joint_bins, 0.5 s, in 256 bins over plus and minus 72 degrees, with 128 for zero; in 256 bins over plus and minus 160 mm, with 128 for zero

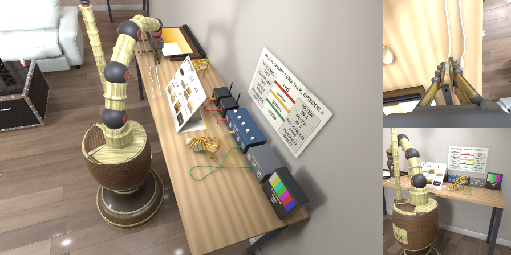R joints -73 27 22 64 1 67 -22, 237 667 937, -1 0 -100, -100 -8 1, 10. Torso joints 92. Base. Camera 300 -793 1854, 12 65 -75, 99 -9 8

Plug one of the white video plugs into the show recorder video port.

130 105 126 140 126 132 142 0 128 128 128 128
